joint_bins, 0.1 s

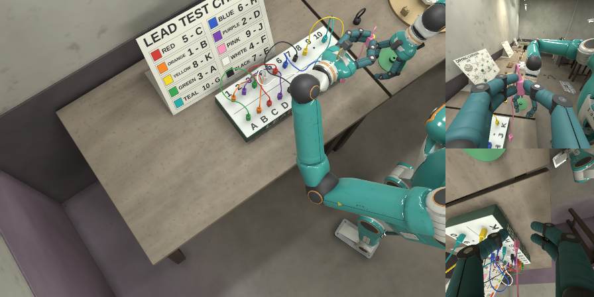R joints 72 77 -64 135 74 -58 -72, 391 -139 119, 22 38 -90, -86 51 0, 36, tips 0 -27 146, 12 26 147, -12 26 147. L joints 60 23 -3 103 104 -82 55, 440 -17 372, -17 -98 -14, -99 17 0, 7, tips 0 14 145, 12 -10 146, -12 -11 147. Torso joints 456. Base. Camera 330 694 1351, 21 -24 -95, -77 -63 0

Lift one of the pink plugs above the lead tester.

128 128 128 128 128 128 128 74 128 128 128 128 128 128 128 128 128 128 128 128 128 128 128 128 0 128 128 128 128 128 128 128 128 128 128 128 128 128
